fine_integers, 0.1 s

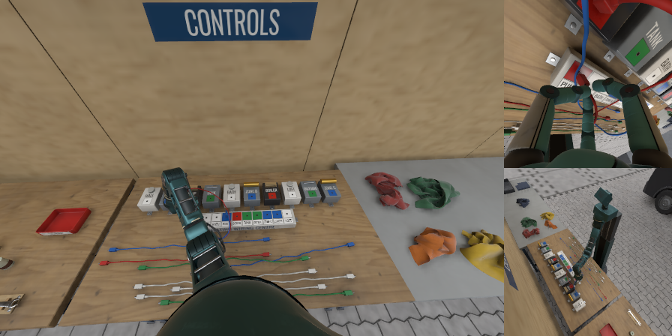R 529 181 89, 1 -34 -94, 3 -94 34, 8, tips 0 -4 144, 14 8 150, -14 8 150. Base. Camera 110 -13 771, 69 -11 -72, -16 -99 0
52929,18139,8874,27900,465,4,783,0,-371,14403,1444,834,15045,-1408,813,15050,0,0,0

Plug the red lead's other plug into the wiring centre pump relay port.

52980,18023,8875,27881,469,-6,2122,0,-2071,15303,1641,932,15228,-1604,910,15234,10,0,-1
